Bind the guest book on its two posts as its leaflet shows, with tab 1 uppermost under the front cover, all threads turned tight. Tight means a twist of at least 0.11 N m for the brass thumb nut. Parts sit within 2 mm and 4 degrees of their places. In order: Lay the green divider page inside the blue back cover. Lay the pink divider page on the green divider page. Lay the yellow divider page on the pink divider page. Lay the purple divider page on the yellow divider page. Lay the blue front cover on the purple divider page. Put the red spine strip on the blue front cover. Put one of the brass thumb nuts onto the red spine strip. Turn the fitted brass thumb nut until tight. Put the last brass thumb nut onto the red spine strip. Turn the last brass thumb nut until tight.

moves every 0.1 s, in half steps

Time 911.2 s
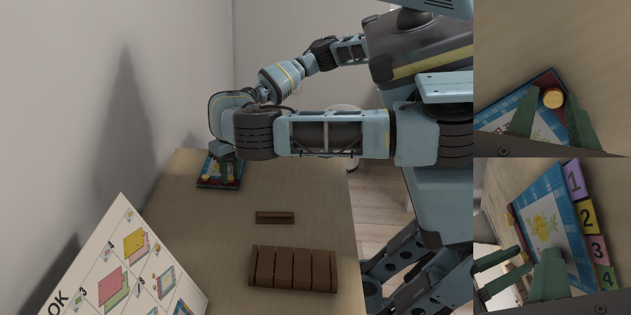C531 R495681540473557422518582554000e575620610 L493679514499600500425499433031e510604442

L499500498501398502500
L497500500501398502500
L498500501500398500500e501496502
L500500500500398500500
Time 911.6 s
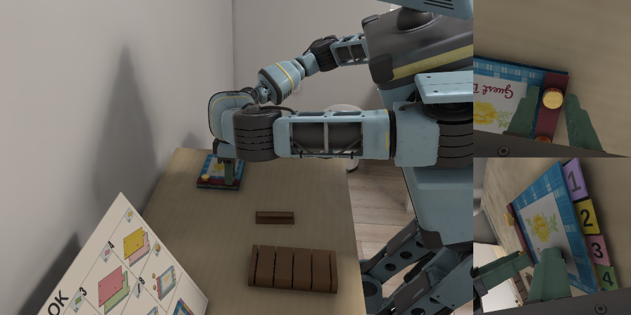C531 R495681540473557422518582554000e575620610 L493679514499600500492499400031e510604442

L500500500501398502500
L500502500501398502500
L500500500501396502500
L498500501501396502500
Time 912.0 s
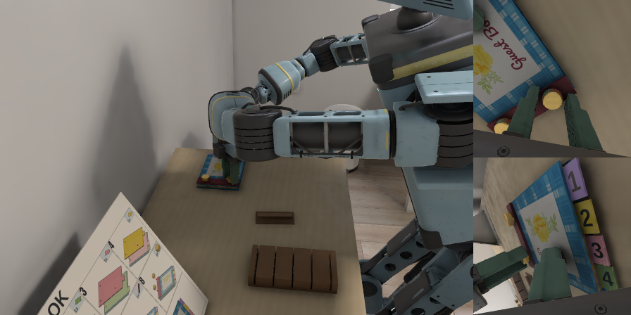C531 R495681540473557422518582554000e575620610 L493679514499600499556500417031e510604442

L498500501501398502500
L500500500501398502500
L500500500501398502500
L499500498503398500500e498496501
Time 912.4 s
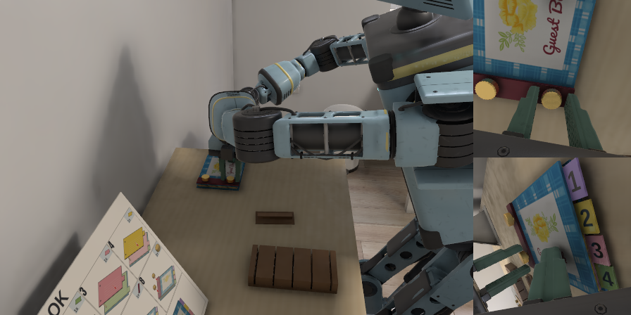C531 R495681540473557422518582554000e575620610 L493679514499600499599501489031e510605442

L499500498502398499500
L500500500500398500500
L501502502500398500500
L498500501501398502500
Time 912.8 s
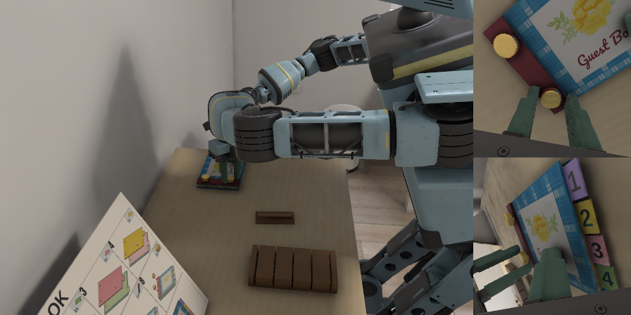C531 R495681540473557422518582554000e575620610 L494679514500600499579501561031e510605442

L497500500501398502500
L500502500501398502500
L500502500500396500500
L500500500500398500500
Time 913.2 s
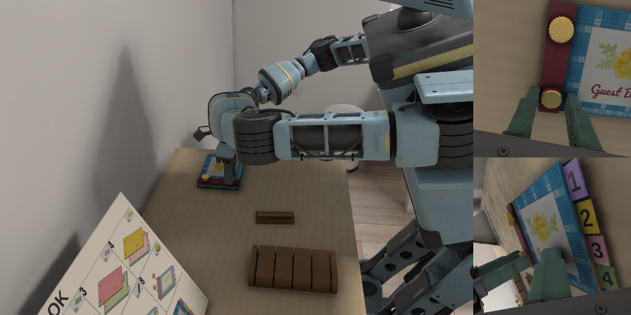C531 R495681540473557422518582554000e575620610 L493679514500600500515500599031e510606442

L498500501501398502500
L498500501501398502500
L500500500500404500500
L500500500500440500500
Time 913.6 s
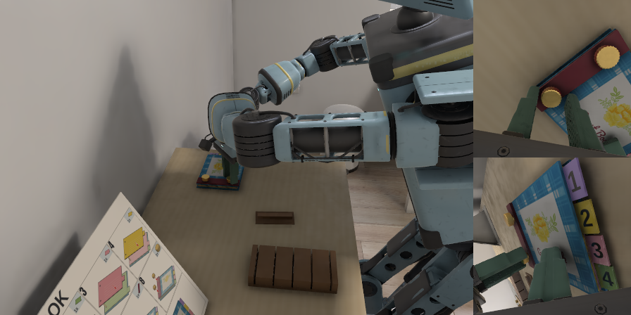C531 R495681540473557422518582554000e575620610 L493679514500600500444500583031e510607441

L500500500500478500500
hold
L498500501500500500469
hold
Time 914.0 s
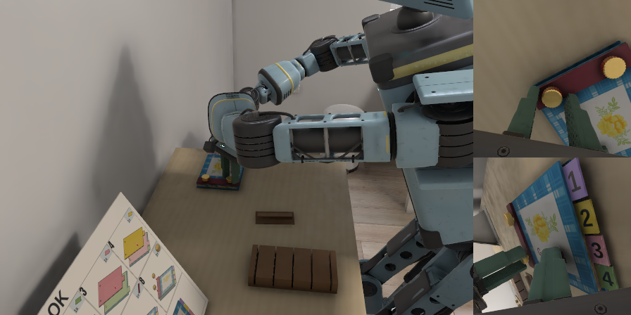C531 R495681540473557422518582554000e575620610 L493679514500600500436500577025e510607441

hold
hold
L498502501500508500500
L498502501500546500500
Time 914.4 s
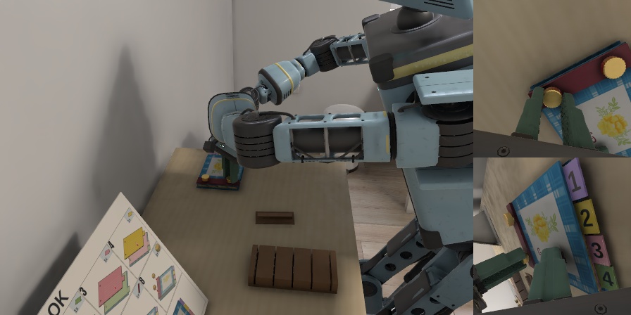C531 R495681540473557422518582554000e575620610 L493679514500600500438500578021e510607441

L498502501499586498500
L498502501499606498500
L498502501499612498500
L498502501500612500500
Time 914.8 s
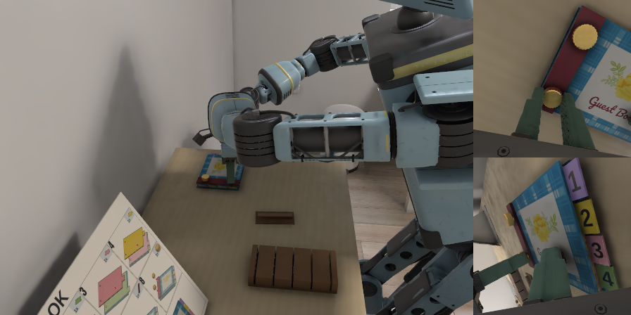C531 R495681540473557422518582554000e575620610 L493679514500600499504501600021e510606442

L500502503500612500500e500490503
L500502503499612498500
L500502503499610498500
L500502503499610498500
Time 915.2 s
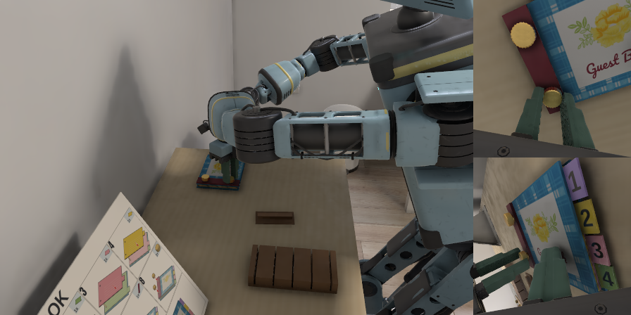C531 R495681540473557422518582554000e575620610 L493679514500600499576501565021e510605442

L500502503500612500500
L500502503502612499500
L500502503500612497500
L501502502499612498500
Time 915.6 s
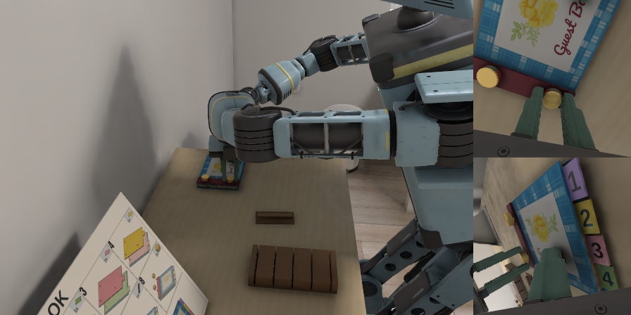C531 R495681540473557422518582554000e575620610 L493679514499600500599501490022e510604442

L500502500497612500500
L499502498499610498500
L499502498499612498500
L497502500499612498500
